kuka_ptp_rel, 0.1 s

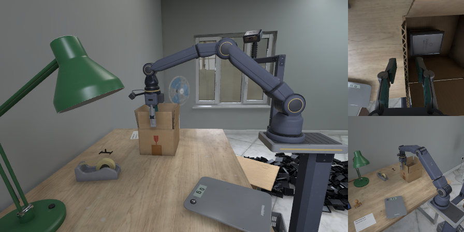R joints -3 45 -9 63 3 72 -2, 647 -33 1045, -1 -7 -100, -4 -100 7, 38. Camera 475 722 1261, 11 -96 -24, -99 -10 -3

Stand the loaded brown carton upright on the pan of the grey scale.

PTP_REL {A1 0.06, A2 0.43, A3 0.07, A4 0.93, A5 0.03, A6 -1.33, A7 -0.12}
GRIP(0.4)
